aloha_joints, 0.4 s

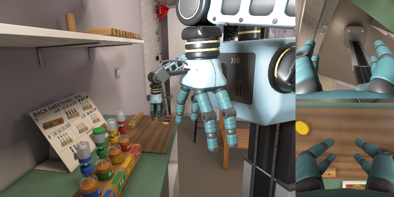R joints 70 127 -96 132 -95 65 124, 216 -472 115, 0 1 -100, 47 88 1, 41, tips 19 -29 131, 19 28 131, -19 29 131, -19 -29 131. L joints 116 64 -89 131 -65 101 -21, 331 200 330, 0 0 -100, 0 -100 0, 112, tips 19 66 131, 19 -66 131, -19 -66 131, -19 66 131. Torso joints 831. Base. Camera 517 514 485, -24 -94 -25, -96 26 -6
[2.016, 1.115, -1.547, 2.284, -1.138, 1.757, -0.358, 1.00, 0.019, 0.066, 0.131, 0.019, -0.066, 0.131, -0.019, -0.066, 0.131, -0.019, 0.066, 0.131, 1.215, 2.208, -1.674, 2.298, -1.666, 1.134, 2.162, 0.37, 0.019, -0.029, 0.131, 0.019, 0.028, 0.131, -0.019, 0.029, 0.131, -0.019, -0.029, 0.131, 0.831, 0.000, 0.000, 0.000]

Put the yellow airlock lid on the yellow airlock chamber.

[2.018, 1.114, -1.546, 2.283, -1.137, 1.758, -0.358, 1.00, 0.019, 0.066, 0.131, 0.019, -0.066, 0.131, -0.019, -0.066, 0.131, -0.019, 0.066, 0.131, 1.217, 2.281, -1.890, 2.039, -1.626, 0.941, 1.807, 0.37, 0.019, -0.029, 0.131, 0.019, 0.029, 0.131, -0.019, 0.030, 0.131, -0.019, -0.029, 0.131, 0.831, 0.000, 0.000, 0.000]
